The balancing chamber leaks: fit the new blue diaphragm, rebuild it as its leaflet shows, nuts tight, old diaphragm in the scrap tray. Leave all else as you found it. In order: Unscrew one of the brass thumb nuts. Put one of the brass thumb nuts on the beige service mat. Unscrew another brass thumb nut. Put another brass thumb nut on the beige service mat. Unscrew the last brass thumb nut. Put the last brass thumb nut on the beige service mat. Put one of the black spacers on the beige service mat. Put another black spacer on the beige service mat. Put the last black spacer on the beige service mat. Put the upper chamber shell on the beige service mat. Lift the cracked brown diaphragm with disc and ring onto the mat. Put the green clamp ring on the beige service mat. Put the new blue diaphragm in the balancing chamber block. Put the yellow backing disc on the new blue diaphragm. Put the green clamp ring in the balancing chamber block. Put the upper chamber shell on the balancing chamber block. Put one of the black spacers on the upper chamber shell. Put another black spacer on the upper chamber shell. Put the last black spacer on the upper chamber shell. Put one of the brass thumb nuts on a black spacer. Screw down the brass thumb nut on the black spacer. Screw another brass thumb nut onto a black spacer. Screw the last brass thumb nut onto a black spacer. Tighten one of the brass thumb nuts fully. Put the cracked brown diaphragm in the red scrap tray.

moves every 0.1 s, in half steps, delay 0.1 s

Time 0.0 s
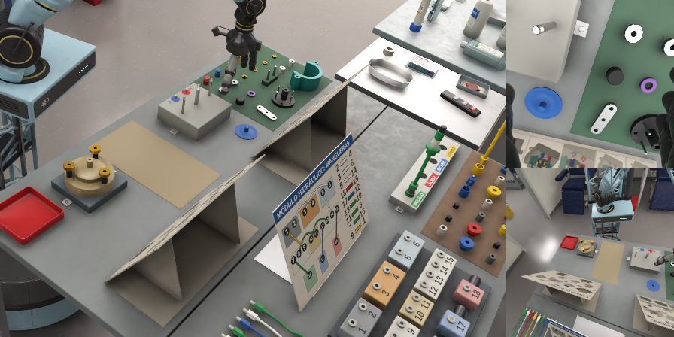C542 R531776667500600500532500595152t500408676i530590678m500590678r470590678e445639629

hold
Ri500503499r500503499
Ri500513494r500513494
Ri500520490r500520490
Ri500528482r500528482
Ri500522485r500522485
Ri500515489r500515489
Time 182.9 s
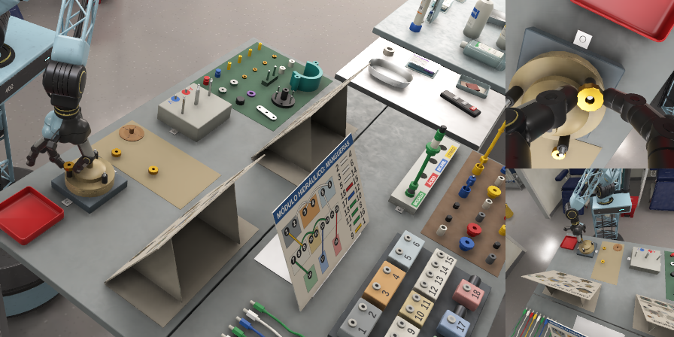C542 R424785541500600500403500523023t500476675i530595676m500522678r470594676e420640628

Rm500501500
Rt500501499i500499500
R500500500500496500500t500500499m500500499
R500500500500470500500t500496500i500501499m500504499r500502499
R500500502500442500500t500493500i500515492m500506499r500515492
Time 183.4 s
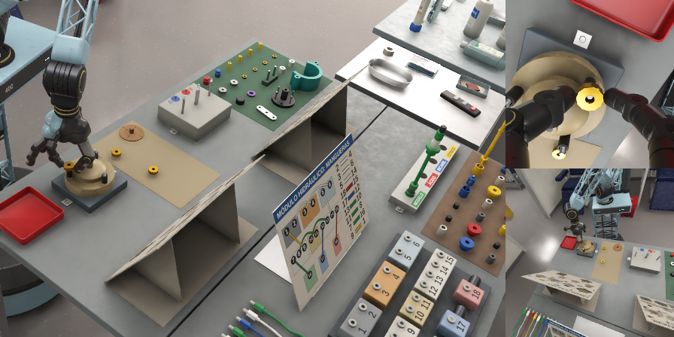C542 R424785541500600499402500520028t500473675i530595676m500525678r470594676e420640629

R498498500500428500500i500520488m500507500r500517491
R498498500500426500500i500520488m500504500r500517490
R500500500500426500500t500499501i500515490m500501501r500515489
R500500500500426500500i500510492r500513490e467480474
R502500502500426500500t500498501i500505495r500510492
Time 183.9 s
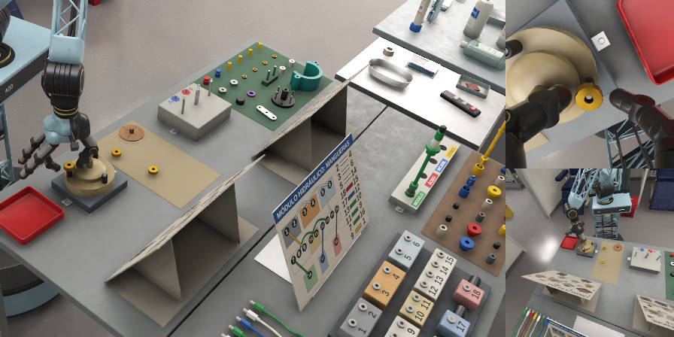C542 R424785541500600500411500455039t500469675i530620661m500531678r470616664e410633621

R502500502500428500500i500505496
R500500500500428500500r500503498
R500500500500426500500i500505496
R500498500500426500500i500504496
R498498500500434500500i500502498
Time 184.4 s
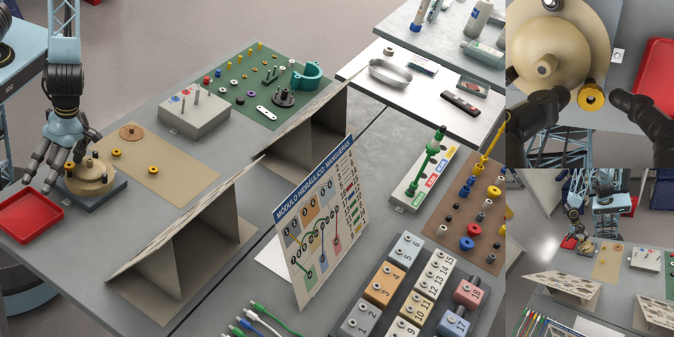C542 R424785541500600500461500408040t500467676i530623658m500531678r470625657e401628614

R498500500500460500500
R500500500500486500500
hold
hold
R500502498t500502500m500498500
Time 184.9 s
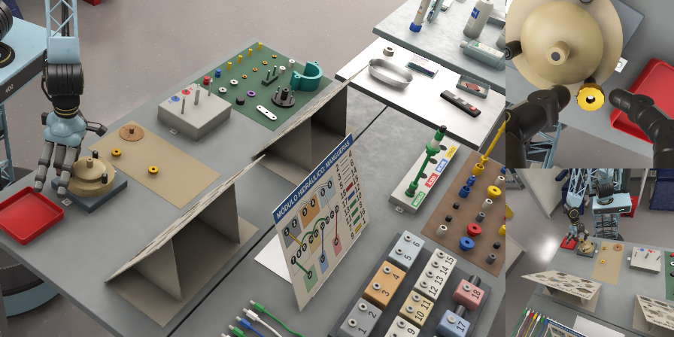C542 R424785541500600500486500401040t500467676i530625657m500531678r470624657e397627611

R502502498t500505500m500494500
hold
Rt500505500m500494500
Rt500505500m500494500
R500500500500504500500t500505500m500494500
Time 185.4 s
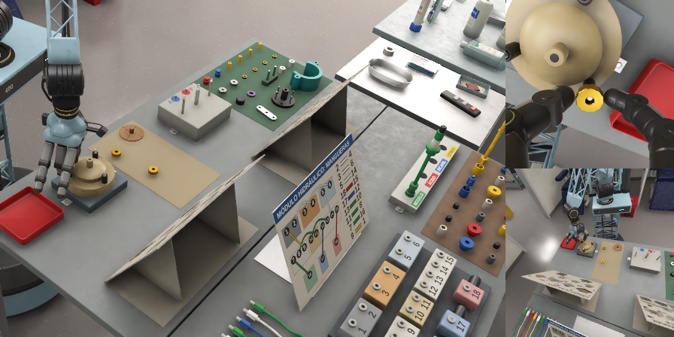C542 R424785541500600500485500401029t500472676i530625657m500525678r470624657e398627610

R500500500500524500500t500505500m500499500
R500500500500546500500t500513496i500497503m500479492r500498501
R500502500500556500500t500526488i500493506m500460479r500495504e526512522
R500500500500554500500t500535481i500493506m500446465r500493506
R500500502500536500500i500492506m500448467r500492506
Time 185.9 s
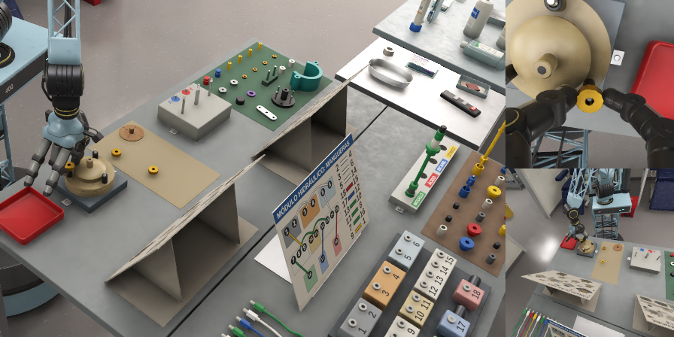C542 R424785541500600500454500411023t500476676i530621661m500522678r470621660e401628613

Rt500535482i500492506m500447466r500492506
Ri500492506r500492506
Ri500492505r500492505
R500498500t500526488i500495503m500457478r500495503
Rt500509497i500501499m500484495r500501499
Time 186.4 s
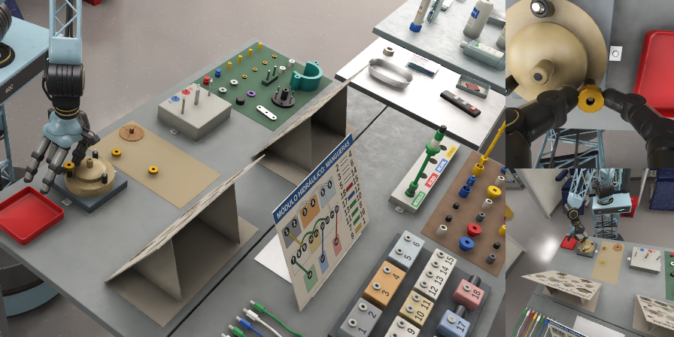C542 R424785541500600499445500416022t500477675i530609669m500522678r470609669e403629615

R500496500t500499500i500506496m500499500r500506496
Rm500501500
hold
Rt500500499m500500499
R500496500t500498499m500501499
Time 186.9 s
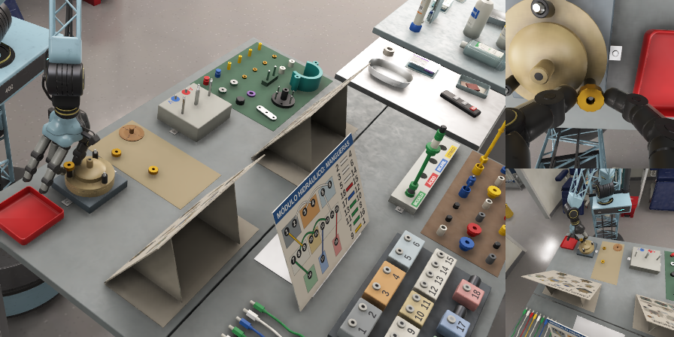C542 R424785541500600500445500417027t500475675i530613666m500525679r470613666e403629615

R500474500t500493500i500504497m500506499r500504497
R501454504500492500500t500488500i500507495m500510499r500507495
R509454523500464500500t500487501i500508493m500512500r500509493
R521468542500436500500i500507494r500507494
R529482552500422500500
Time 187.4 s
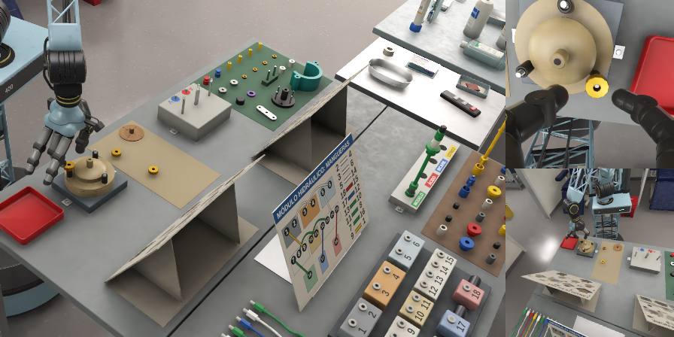C542 R426777544501600499460500408049t500463675i530620661m500535678r470621660e395625618

R529490552500420500500t500497500r500503498
R527494551502420500500i500502499
R527496551502420502500
R527498551500420500500
R527500551500420500500e485494505
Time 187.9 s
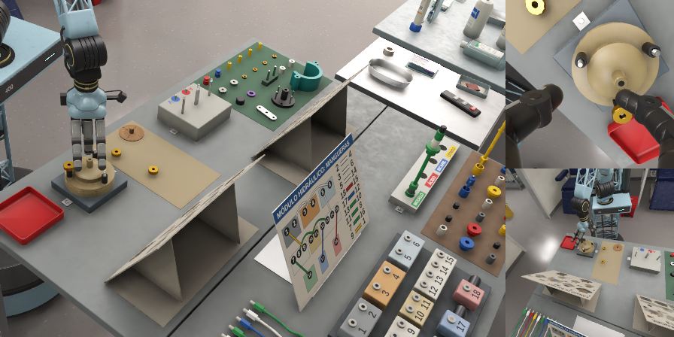C542 R434775558500600500534500406056t500459676i530624657m500538678r470625657e383621619

R527500551502422500500e490496506
R529504552502422500500i500502498
R527510551500420500500
R525518551500420500500
R527528551500422500500i500503497
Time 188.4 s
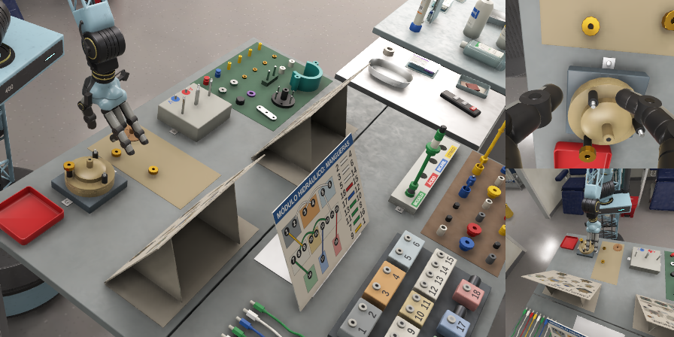C542 R441776572500600500590500456056t500459676i530623659m500538678r470625657e381620620

R527542551502424500500
R525566545502430498500
R520586537500442498500
R514580522500464498500
R506560510500486498500
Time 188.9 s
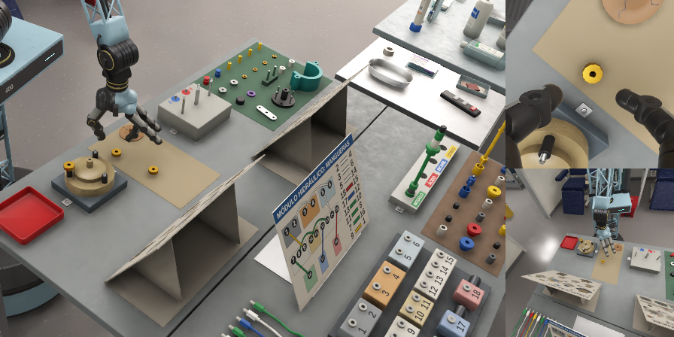C542 R447793584499600500598501517056t500459676i530623659m500538678r470625657e393625618

R500530502
R498510500500500498500
hold
hold
R501514496t500502500i500502498m500499500
